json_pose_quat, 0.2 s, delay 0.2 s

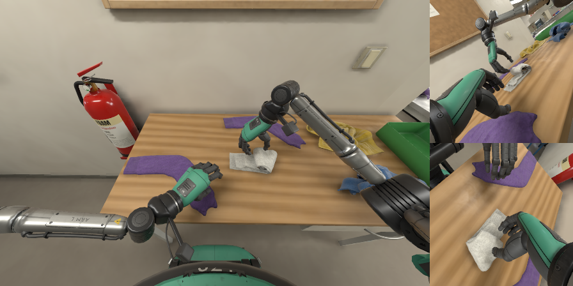R 453 -155 905, 1 -37 -93, 2 93 -37, 44, tips 15 18 125, 21 76 126, 4 76 126, -12 77 121, -28 79 110. L 331 5 885, 44 -41 -80, -59 54 -60, 44, tips 15 -17 125, 21 -76 125, 4 -76 125, -13 -76 121, -28 -79 109. Base. Head 0 43. Camera 127 0 1315, 66 0 -75, 0 -100 0
{"right": {"position": [0.453, -0.155, 0.905], "rotation": [0.007, 0.010, 0.982, -0.186], "gripper": 0.044, "thumb": [0.015, 0.018, 0.125], "index": [0.021, 0.076, 0.126], "middle": [0.004, 0.076, 0.126], "ring": [-0.012, 0.077, 0.121], "little": [-0.028, 0.079, 0.110]}, "left": {"position": [0.331, 0.005, 0.885], "rotation": [0.126, -0.383, 0.867, -0.293], "gripper": 0.044, "thumb": [0.015, -0.017, 0.125], "index": [0.021, -0.076, 0.125], "middle": [0.004, -0.076, 0.125], "ring": [-0.013, -0.076, 0.121], "little": [-0.028, -0.079, 0.109]}, "base": [0.000, 0.000, 0.000], "head": [-0.001, 0.751]}

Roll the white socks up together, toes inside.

{"right": {"position": [0.453, -0.178, 0.914], "rotation": [0.003, 0.047, 0.997, -0.056], "gripper": 0.051, "thumb": [0.015, 0.014, 0.125], "index": [0.021, 0.080, 0.126], "middle": [0.004, 0.080, 0.126], "ring": [-0.012, 0.080, 0.121], "little": [-0.028, 0.082, 0.110]}, "left": {"middle": [0.004, -0.076, 0.126], "little": [-0.028, -0.078, 0.109]}}
